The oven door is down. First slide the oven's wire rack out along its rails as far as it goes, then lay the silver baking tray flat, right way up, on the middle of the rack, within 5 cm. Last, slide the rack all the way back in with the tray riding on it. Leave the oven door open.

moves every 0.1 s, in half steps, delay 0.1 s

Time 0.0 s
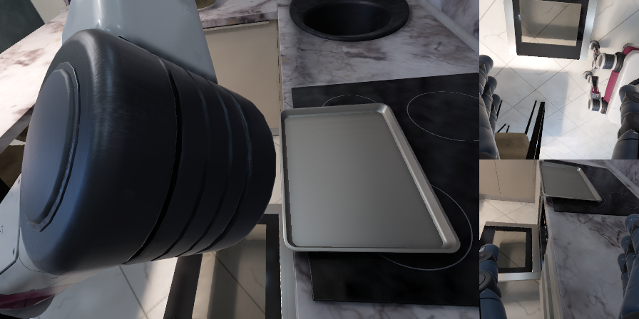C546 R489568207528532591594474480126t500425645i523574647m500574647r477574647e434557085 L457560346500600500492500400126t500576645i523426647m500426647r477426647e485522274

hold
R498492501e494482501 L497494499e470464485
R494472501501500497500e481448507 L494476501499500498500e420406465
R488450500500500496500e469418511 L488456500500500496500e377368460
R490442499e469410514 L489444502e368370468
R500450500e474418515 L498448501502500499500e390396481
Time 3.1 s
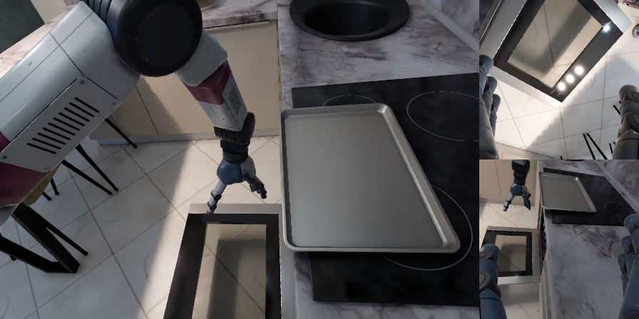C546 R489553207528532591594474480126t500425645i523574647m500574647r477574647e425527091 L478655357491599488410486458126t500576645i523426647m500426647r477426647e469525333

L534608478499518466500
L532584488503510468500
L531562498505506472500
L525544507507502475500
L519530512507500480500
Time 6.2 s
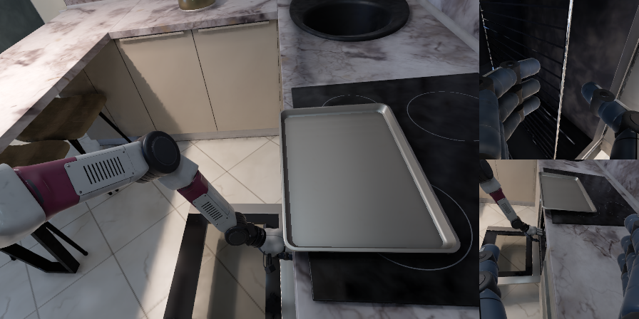C546 R489553207528532591594474480126t500425645i523574647m500574647r477574647e426528091 L516706344574567494433574506041t500532645i523474646m500474646r477474646e437597354

L531530501t500495500i500504500m500504500r500504500
L546542499t500495500i500505500m500505500r500505500
L549544501t500495500i500505500m500505500r500505500
L540536502t500495500i500505500m500505500r500505500
L531526501t500495500i500505500m500505500r500505500
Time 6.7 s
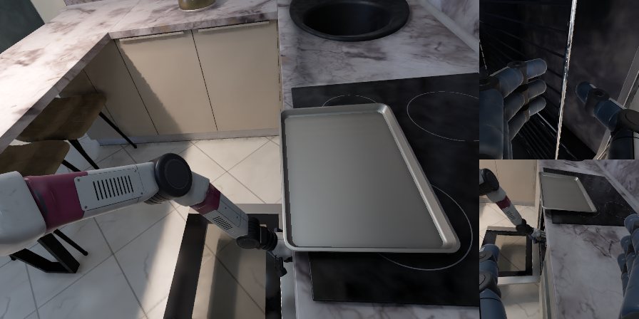C546 R489553207528532591594474480126t500425645i523574647m500574647r477574647e426527091 L526716344574567494433574506029t500526645i523480647m500480647r477480647e444607342

L519514501t500495500i500505500m500505500r500505500
L508506502t500495500i500505500m500505500r500505500
Lt500495500i500499500m500499500r500499500
L498504501500500500500t500495500i500499500m500499500r500499500
Lt500495500
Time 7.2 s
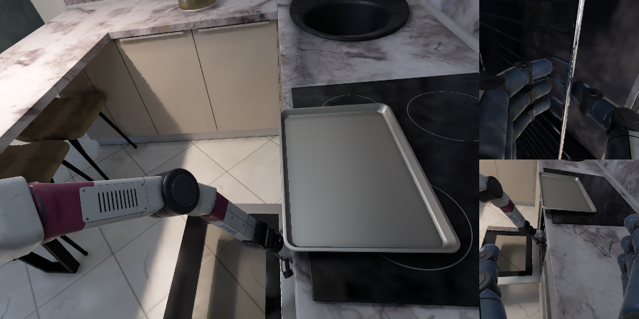C546 R489553207528532591594474480126t500425645i523574647m500574647r477574647e426528091 L528717344574567494433574506019t500519645i523482647m500482647r477482647e446610338

L500502500t500495500
Lt500495500
Lt500495500
Lt500495500
Lt500495498i500503499m500503499r500503499
Li500504499m500504499r500504499
Lt500495498i500505499m500505499r500505499
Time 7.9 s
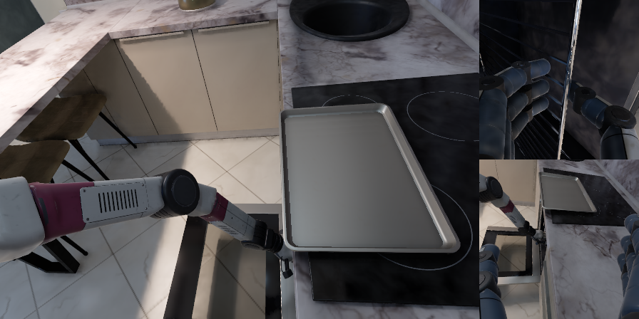C546 R489553207528532591594474480126t500425645i523574647m500574647r477574647e426528091 L528717344574566494434575506013t500514645i523483647m500483647r477483647e446610338

Lt500494497
Lt500493497
Lt500492496i500505498m500505498r500505498
L496502500
L479502503t500491496i500506498m500506498r500506498
L455502505
L423502507t500490495i500506498m500507498r500507498e450484550
L404502509e442480555
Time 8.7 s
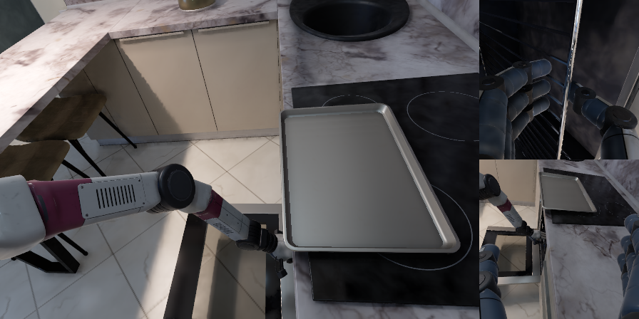C546 R489553207528532591594474480126t500425645i523574647m500574647r477574647e426528091 L520717345575566494434575505013t500513644i523483646m500483646r477483646e441608343

L392502509t500488495i500507498e442476552
L392502509e450476545
L392502509t500487494i500508498m500508498r500508498e453478539
L390502510t500486493i500509497m500509497r500508497
L388502510
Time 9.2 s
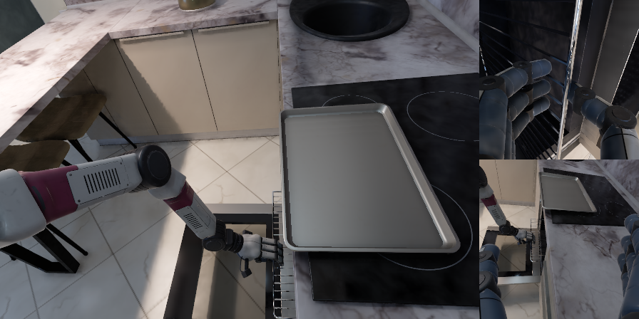C546 R489553207528532591594474480126t500425645i523574647m500574647r477574647e426528091 L493717347575566494435575505012t500513644i523483646m500483646r477483646e427602354

L392502509t500484492r500509497
L404502509
L421502507t500483491i500510497m500510497r500510497
L440502505
L460502502t500481490i500511496m500511496e483496507
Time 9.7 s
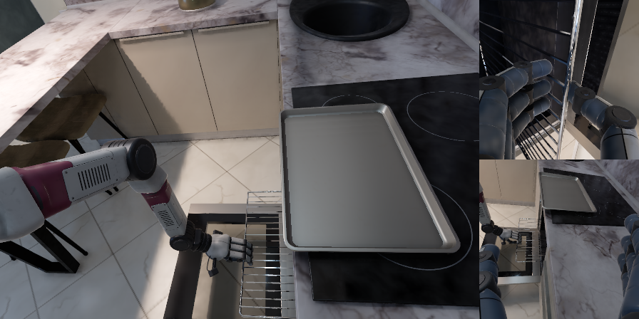C546 R489553207528532591594474480126t500425645i523574647m500574647r477574647e426527091 L471717349575565494435576505012t500513644i523484646m500484646r477484646e420600358

L471502503
L476502502t500480489r500511496
hold
Lt500479489i500512496m500512496r500512496
L489502502t500478487i500513495m500513495
hold
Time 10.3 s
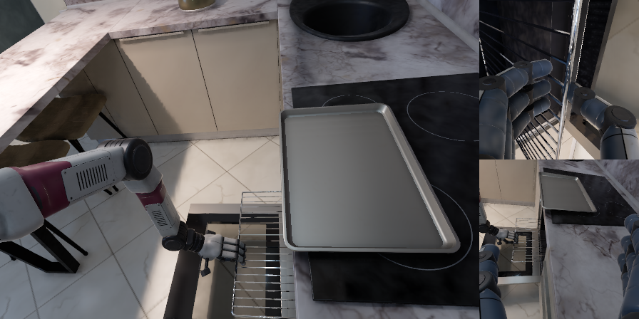C546 R489553207528532591594474480126t500425645i523574647m500574647r477574647e426527091 L468717349576565494435576505011t500512644i523484646m500484646r477484646e419600358

Lr500513495
L491502501t500489495i500506498m500506498r500506498
L496502500t500501500i500499500m500499500r500499500
L489496502t500502500i500498500m500498500r500498500
L473486502t500503500i500497500m500497500r500497500
L464458505t500504500i500496500m500496500r500496500
L464426505500500500500t500512500i500491500m500491500r500491500
L477406504499500498500t500514500i500491500m500491500r500491500
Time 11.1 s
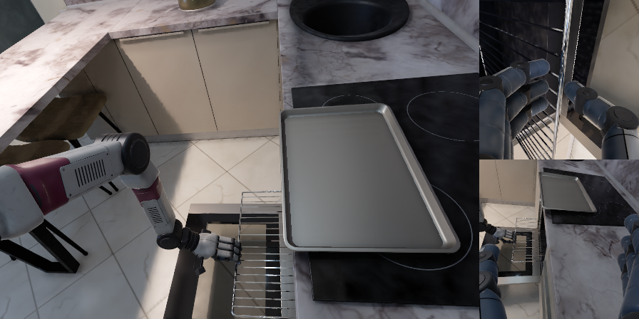C546 R489553207528532591594474480126t500425645i523574647m500574647r477574647e425527091 L462711350574567494433574505019t500516645i523480646m500480646r477480646e416591363

L498396501498500497500i500494500m500494500r500494500
L514390501500500496500t500507500
L519388501500500496500
L519388501499500494500
L519388501
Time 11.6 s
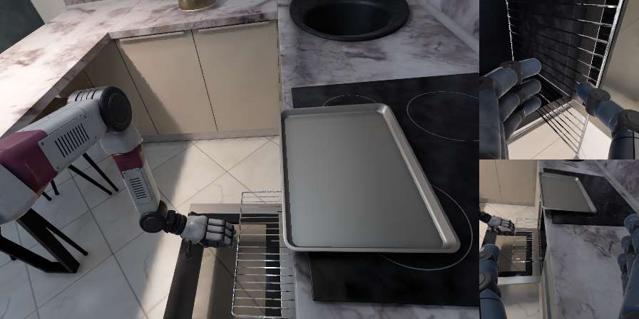C546 R489553207528532591594474480126t500425645i523574647m500574647r477574647e426528091 L462684350576565495435576505039t500529645i523473646m500473646r477473646e412566371

L519388501499502494500
L519388501e475400501
L519388501499502494500e478400494
L516390500e474400487
L517390502499500494500e468404481
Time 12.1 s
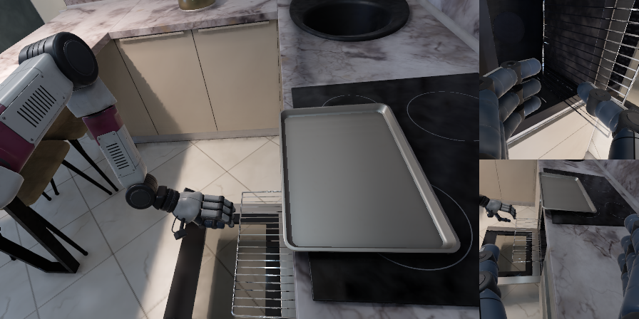C546 R489553207528532591594474480126t500425645i523574647m500574647r477574647e426527091 L466657350578563494438578505039t500529645i523473646m500473646r477473646e407545372

L517390502e469402474
L519390501498500497500e467402466
L516390500500500496500e463406459
L518390499e460412454
L523390500500502496500e457418449
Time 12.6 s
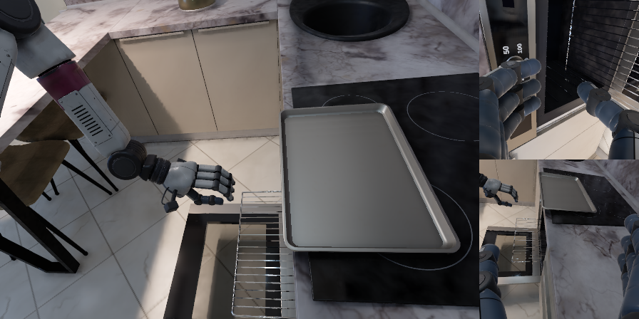C546 R489553207528532591594474480126t500425645i523574647m500574647r477574647e426528091 L471625350580560495440580504039t500529645i523473646m500473646r477473646e396514361

L532394500e459430450
L546402499499500498500e467444455
L567418496498500501500e491460468
L584438493499500503500e528474484
L585460495500500504500e545484495
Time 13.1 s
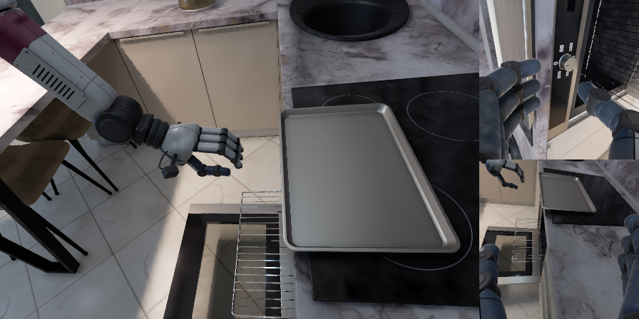C546 R489553207528532591594474480126t500425645i523574647m500574647r477574647e425527091 L483600350580560494440580504039t500529645i523473646m500473646r477473646e393500351

L569474495e545490497
L542486497e531496498
L518494499500500500500
hold
hold
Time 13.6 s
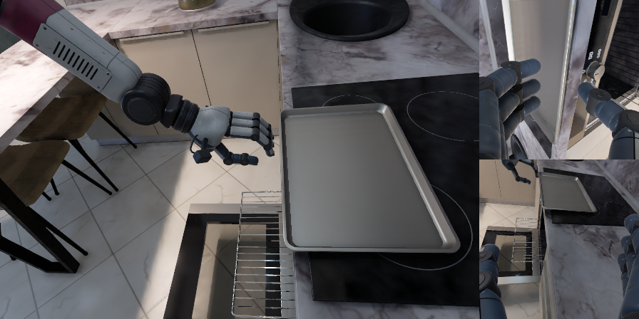C546 R489553207528532591594474480126t500425645i523574647m500574647r477574647e425527091 L496595349578562494438579504039t500529645i523473646m500473646r477473646e399498351

hold
L517522497t500495500i500504500m500504500r500504500
L535544496501502502500
L545554497500502504500i500504500m500504500r500504500
L541548499500500504500t500495500i500504500m500504500r500504500
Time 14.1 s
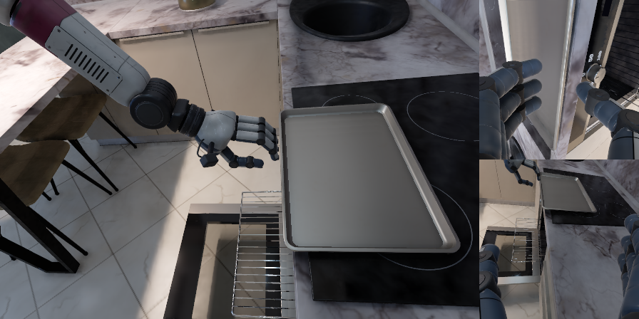C546 R489553207528532591594474480126t500425645i523574647m500574647r477574647e426527091 L501601349578563494438578505032t500526645i523476646m500476646r477476646e410501353

L531536498t500495500i500504500m500504500r500504500
L520526498501500502500i500504500m500504500r500504500
L509514499t500496500i500504500m500504500r500504500
Lt500496500i500504500m500504500r500504500
Lt500496500i500504500m500504500r500504500
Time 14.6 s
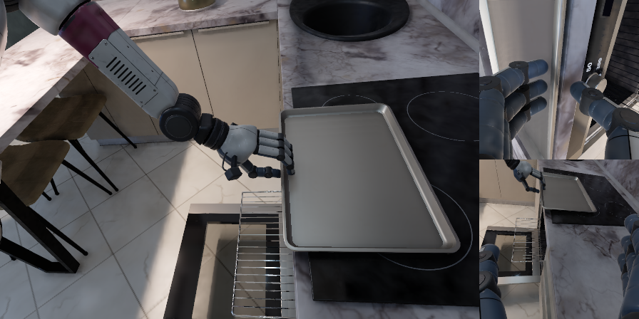C546 R489553207528532591594474480126t500425645i523574647m500574647r477574647e425527091 L507608348577564494436577505022t500520645i523481646m500481646r477481646e419504354

L500500500t500496500i500504500m500504500r500504500
Lt500496500i500504500m500504500r500504500
Lt500496500i500504500m500504500r500504500
Lt500496500i500504500m500504500r500504500
Lt500496500i500504500m500504500r500504500
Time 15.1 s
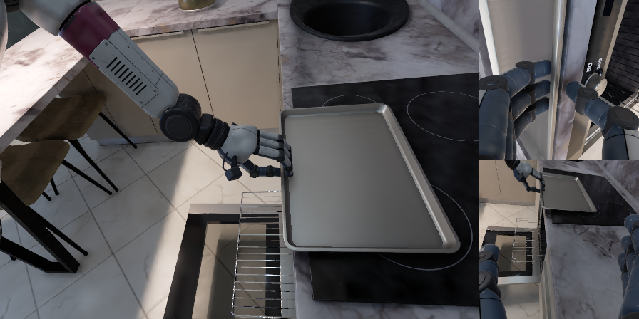C546 R489553207528532591594474480126t500425645i523574647m500574647r477574647e425527091 L507608348577564494436577505011t500515645i523486646m500486646r477486646e419504354

Lt500496500i500505500m500505500r500505500
Lt500496500i500499500m500499500r500499500
Lt500496500i500499500m500499500r500499500
Lt500496500
Lt500498500i500501500m500501500r500501500
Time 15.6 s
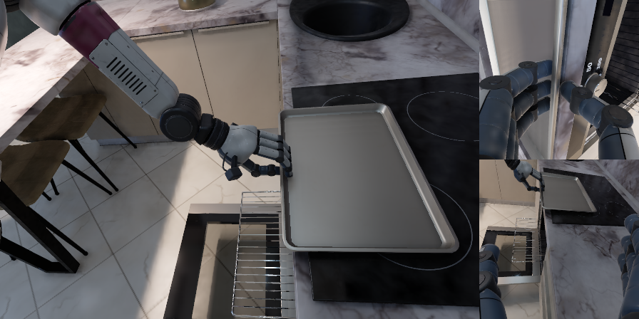C546 R489553207528532591594474480126t500425645i523574647m500574647r477574647e426528091 L507608348577564494436577505004t500509645i523487647m500487647r477487647e419504354

Lt500490496i500507498m500507498r500507498
Lt500480488i500513495m500513495r500513495
L501498502500500496500t500473482i500516493m500517493r500517493
L500494500498500489500t500475483i500515493
L497488499498500480500i500516493m500516493r500516493e486512512
L497482499498500473500t500477485r500517492e481520518
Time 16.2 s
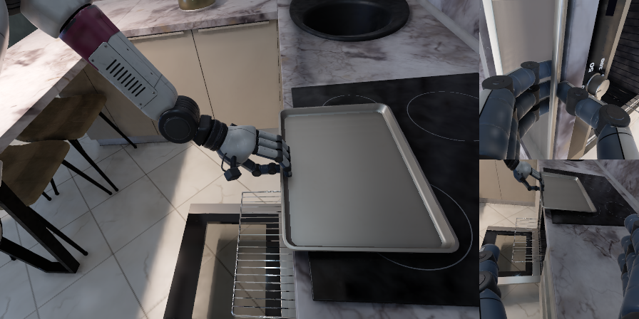C546 R489553207528532591594474480126t500425645i523574647m500574647r477574647e426528091 L507608348580560494440580504000t500505642i523490646m500490647r477490647e418505355

L496476500498500469500t500478486i500517492m500517492e471526521
L494468501498500464500e466526522
L491454501498500464500e467516515
L487438498498500464500t500480489i500519491m500519491r500519491e465506507
L486436499498500464500e467502503
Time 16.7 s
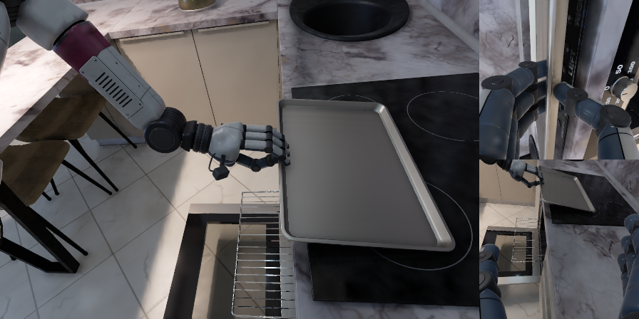C546 R489553207528532591594474480126t500425645i523574647m500574647r477574647e425527091 L505597348594534493466594503000t500502639i523486648m500486648r477486648e409509359

L489444502497500467500t500484492i500523488m500523488r500523488
L496460500498500476500
Lt500485494i500524488m500524488r500524488
hold
L500498500
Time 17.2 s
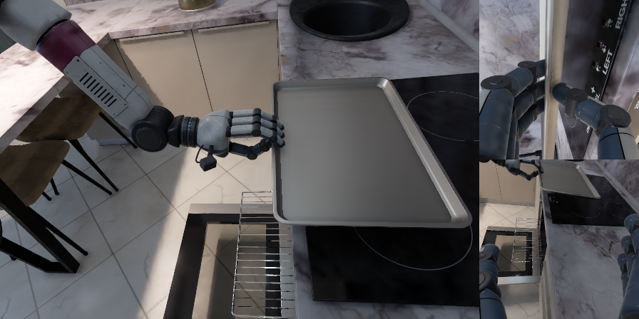C546 R489553207528532591594474480126t500425645i523574647m500574647r477574647e425528091 L503589349598521493479598502000t500502639i523486648m500486648r477486648e405509359

hold
L496496500499500491500t500486495m500524488r500524488
L478498506
L454498513
L426498520e480476486
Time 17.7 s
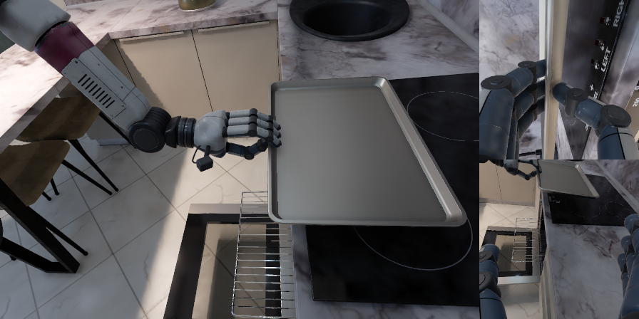C546 R489553207528532591594474480126t500425645i523574647m500574647r477574647e426528091 L501589350598520493480598502000t500502639i523486648m500486648r477486648e404509359

L404498526t500487496i500525487m500524487r500524487e480472482
L393500530
L391500531
L391498531t500488497m500525487
L389498532e486492492
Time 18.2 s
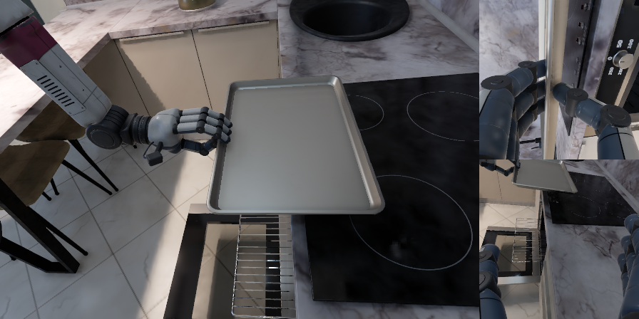C546 R489553207528532591594474480126t500425645i523574647m500574647r477574647e426528091 L475589357598520493480598502000t500502640i523486648m500486648r477486648e398502353

L389502532e490496499
L391506531
L394520529499502494500t500479489i500520491m500520491r500520491
L400538528
L421566520
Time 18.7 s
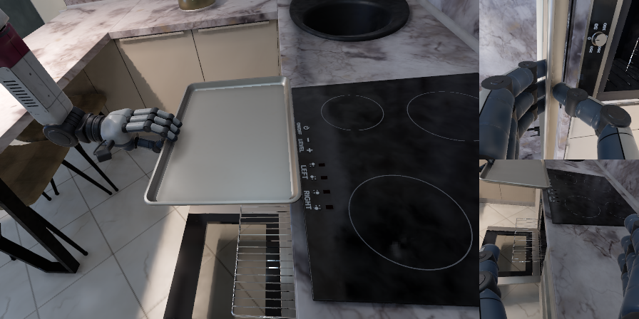C546 R489553207528532591594474480126t500425645i523574647m500574647r477574647e425528091 L444593365598519492481598502000t500502639i523486649m500486649r477486648e393504355

L444590514
L469606506
L488614500
L500616496e533622548
L501616495t500481489i500522489m500522489r500522489e541626539
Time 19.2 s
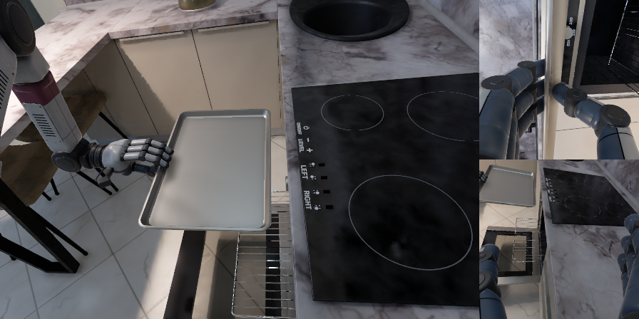C546 R489553207528532591594474480126t500425645i523574647m500574647r477574647e426528091 L435617367598519491481598501000t500502639i523485649m500485649r477485649e393525366

L501616495e551632528
L501616495e563636517
L501616495
L503616494
L503616494
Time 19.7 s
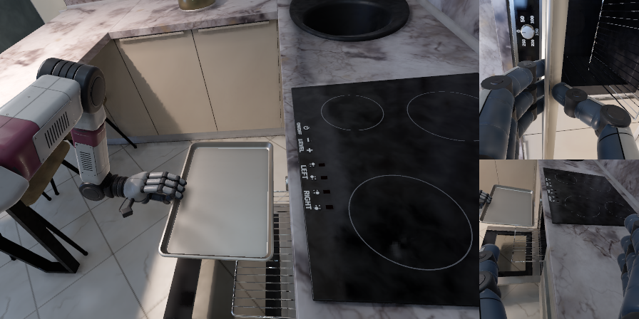C546 R489553207528532591594474480126t500425645i523574647m500574647r477574647e425527091 L435651366598519491481598501000t500502639i523485649m500486649r477486649e410566371

L503616494e539636464
L507614492t500481490
L516612491
L533608490
L549600488
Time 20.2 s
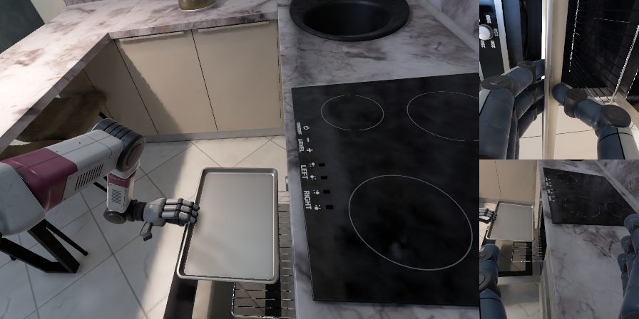C546 R489553207528532591594474480126t500425645i523574647m500574647r477574647e425528091 L439680364598519490481598501000t500502639i523486649m500486649r477486649e416598360

L571584487
L589566486
L603546487
L609530485t500482491e531514478
L610522487e532510479
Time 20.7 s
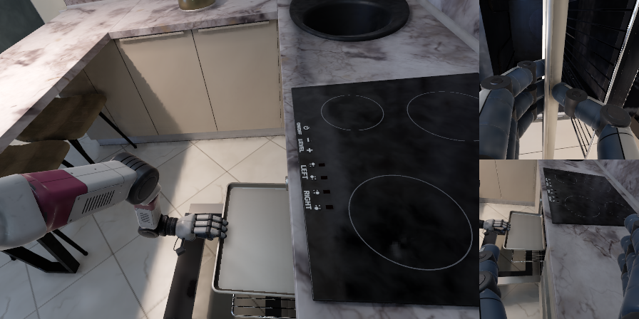C546 R489553207528532591594474480126t500425645i523574647m500574647r477574647e426528091 L463697361598519491481598501000t500502639i523486649m500486649r477486649e422609351

L606524487501498497500e532514472
L586536489502498503500e527522466
L560544493502500511500e520520470
L535538496502500520500e521494492
L517526497503500529500e528464516
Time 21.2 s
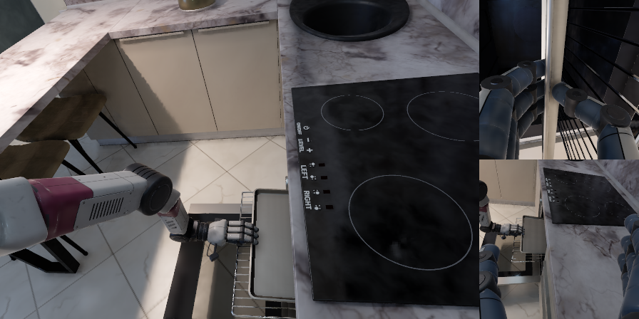C546 R489553207528532591594474480126t500425645i523574647m500574647r477574647e426528091 L482706359596527491473596502000t500502639i523486649m500486649r477486648e428613346

L507510500503498533500e531440533
L500504500504500535500e527434535
L500504500502500536500i500518491m500519491r500519491
L502504499503500537500
L502506499503500537500t500480489i500516492m500517492r500517492
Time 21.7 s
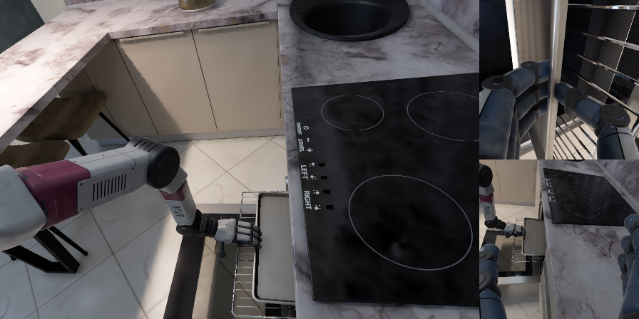C546 R489553207528532591594474480126t500425645i523574647m500574647r477574647e425528091 L483710359582556494444583505000t500503641i523489647m500489647r477489647e436599353

L502506499503500537500
L502508499501500538500
L502506499503502537500t500479487i500515493m500516492r500516492
L502506499502502531500
L500506500501500522500
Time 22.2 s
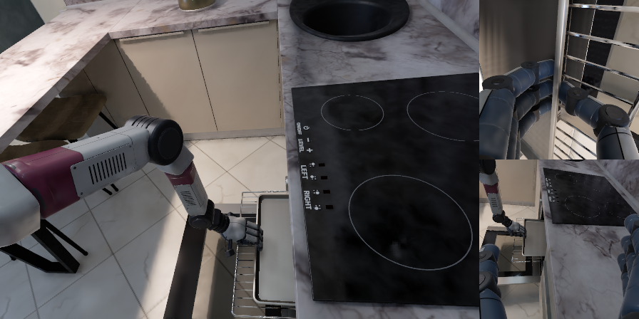C546 R489553207528532591594474480126t500425645i523574647m500574647r477574647e426528091 L483712359558581495419558507000t500505643i523490647m500490647r477490647e442586357

L498504501501500513500t500476484i500514494m500515493r500514493
hold
Lt500474482m500514494r500514494
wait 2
L500500500501500506500t500486492i500507497m500507497r500507497
L500498500t500501500i500501500m500501500r500501500
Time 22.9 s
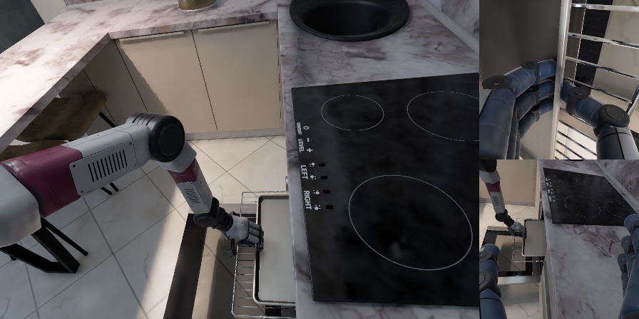C546 R489553207528532591594474480126t500425645i523574647m500574647r477574647e426528091 L483713359554584495416555507000t500506644i523490646m500490646r477490646e443585357

L500494500t500502500i500499500m500499500r500499500
L500490500500500504500t500503500i500497500m500497500r500497500e493488508
L502486499t500503500i500496500m500496500r500496500e490486510
L499482498t500509500i500492500m500492500r500492500
L478480499501500497500t500518499i500486500m500486500r500486500
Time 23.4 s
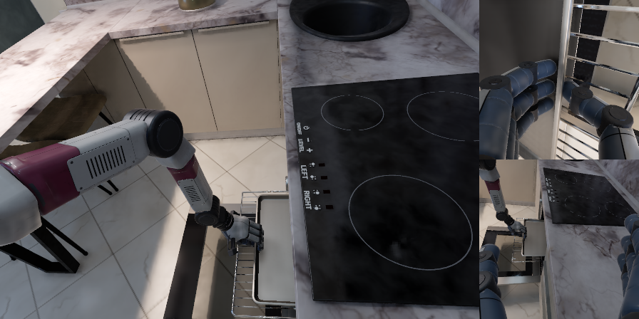C546 R489553207528532591594474480126t500425645i523574647m500574647r477574647e425527091 L483711359552585496415552507008t500512645i523486647m500486647r477486647e441582359

L452480498499500494500t500519499i500489500m500489500r500489500
L421492495498500489500t500513499
L397508490498500485500t500505500
L386522490497500483500t500499501
L394532492498500485500
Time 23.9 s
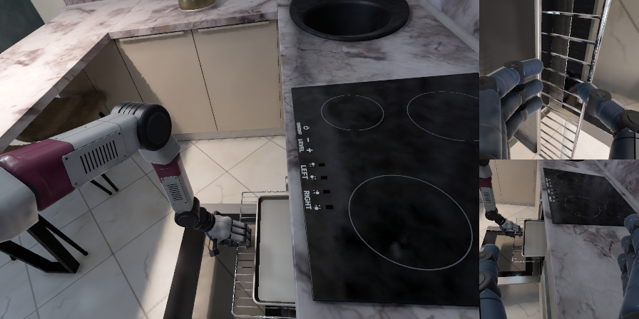C546 R489553207528532591594474480126t500425645i523574647m500574647r477574647e426527091 L465709357559581495420559507037t500529644i523475647m500475647r477475647e434584361

L434556494500500488500
L479576496t500499500
L518558494
L543526494e509520483
L563506493
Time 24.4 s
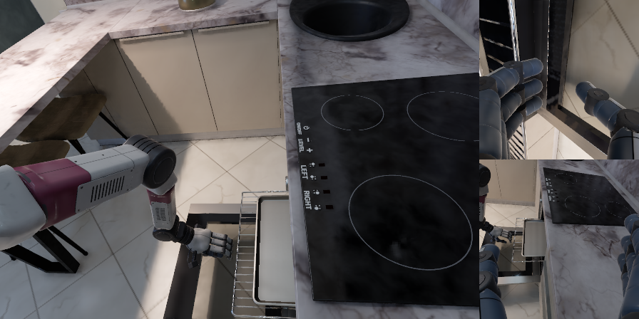C546 R489553207528532591594474480126t500425645i523574647m500574647r477574647e426527091 L455722356564576494424565507035t500527645i523474647m500474647r477474647e434600353

L576500495500500500500
L600500493
L615500491
L623498489
L623498489m500498500r500498500e541502474
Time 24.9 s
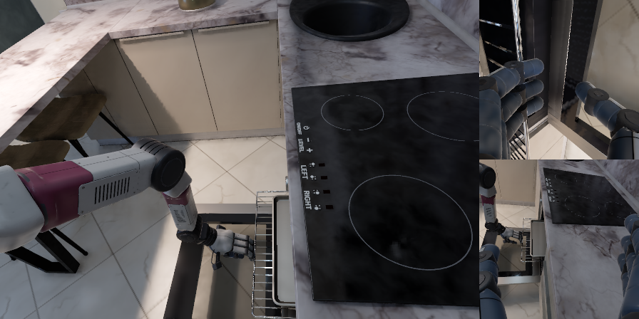C546 R489553207528532591594474480126t500425645i523574647m500574647r477574647e425527091 L479723354565576494424565507034t500527645i523475646m500476646r477476646e443599349

L623498489i500498500e539506471
L621498490e539512464
L614498489r500497501e538516457
L601498490i500498501m500497501e531520457
L575496494e521518465
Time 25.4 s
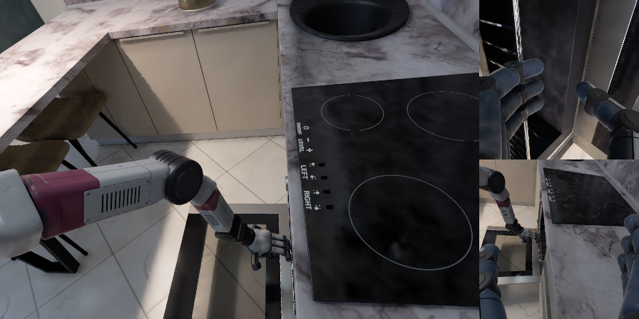C546 R489553207528532591594474480126t500425645i523574647m500574647r477574647e426527091 L508723352564576494424565507034t500527645i523475646m500475646r477475646e452603340

L551496496i500498501
L536498498
L529500497
Lr500498500
hold
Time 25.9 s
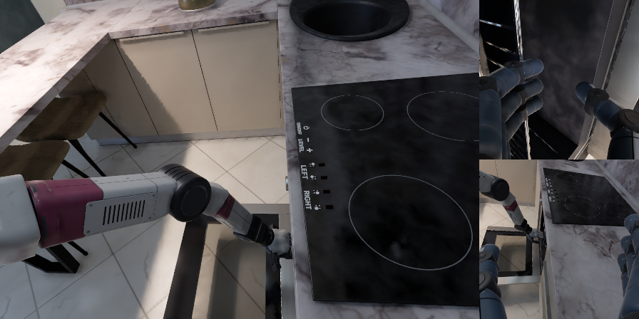C546 R489553207528532591594474480126t500425645i523574647m500574647r477574647e426527091 L518722351564576494424565507033t500527645i523476647m500476646r477476646e454606335

L512500497r500495501
hold
Li500495500m500495501r500494501
L497500499t500508500i500486500m500486501r500485501
L471498503t500516500i500475500m500475500r500474500
L440490505t500524500i500465498m500468499r500467499
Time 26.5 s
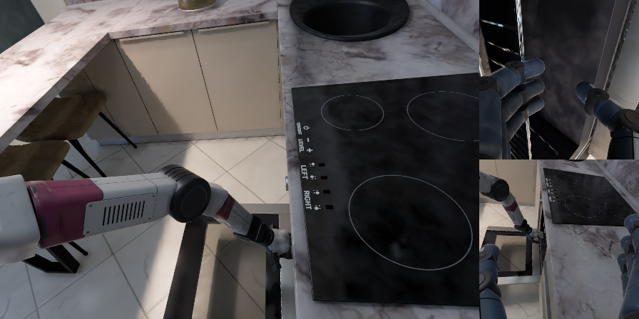C546 R489553207528532591594474480126t500425645i523574647m500574647r477574647e425527091 L518722351565576495425565506036t500528645i523474646m500475646r477475646e454605335

L414482503500498504500t500528500i500471499m500469498r500468498
L408470500t500530500i500480500m500475499r500476499
L414454495500496507500t500527500i500481501m500480500r500481500
L420440489501494509500i500488501
L425432486499494510500i500492500
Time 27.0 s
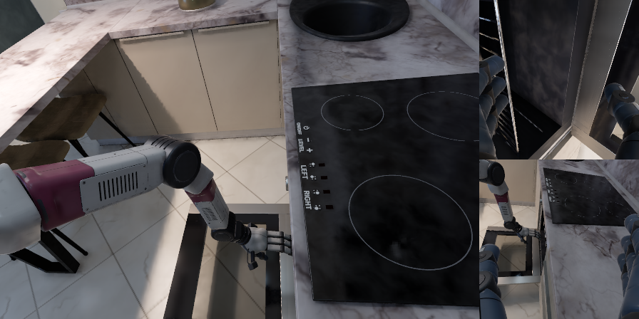C546 R489553207528532591594474480126t500425645i523574647m500574647r477574647e426528091 L496714351562578497422562505121t500568646i523430647m500429646r477429646e448588352

L426430485499496510500t500506499e457422557
L431430485499494510500e448426553
L441438486498494508500
L456452488499496505500
L471472494
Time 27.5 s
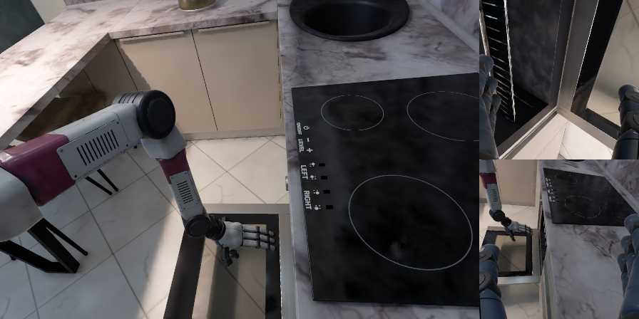C546 R489553207528532591594474480126t500425645i523574647m500574647r477574647e426528091 L479697347556583500417556500126t500576645i523426647m500426646r477426646e437571364

L487488498499500503500
hold
hold
hold
hold
